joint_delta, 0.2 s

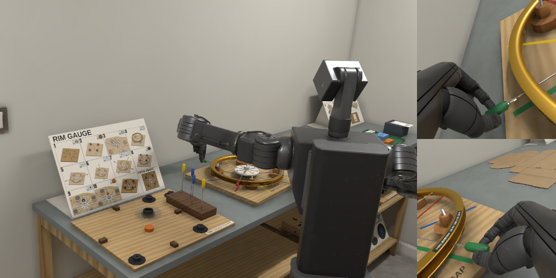R joints 53 34 -77 114 12 -54 121, 517 37 54, 18 75 -64, 97 -23 0, 1, tips 14 30 104, 14 50 105, 6 38 53, -9 36 47, -17 34 44. L joints 94 60 -113 63 119 -39 -20, 620 442 59, -2 -10 -99, -98 20 -1, 2, tips 13 -28 104, 14 -47 105, 5 -38 53, -8 -36 48, -17 -33 44. Torso joints 712. Base. Camera -1304 340 787, 95 4 -31, 6 -100 7

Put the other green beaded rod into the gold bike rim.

R492465501484471480521499t501510497i502491497m500500500r500499500l500501500 L495500507518514496496498t501489497i501510496m500501500r500501500l500500500 B500500500
